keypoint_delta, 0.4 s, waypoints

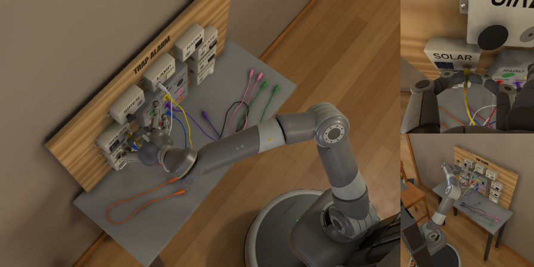R -184 1233 495, -65 55 52, 63 0 78, 5, tips 0 -16 159, 30 126 155, 0 12 161, -30 125 156. Base. Camera 1490, 2 92 38, 100 -3 0

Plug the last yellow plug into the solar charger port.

R495500503504500504497500496t500512493i500500500m500482489r500500500 B500500500
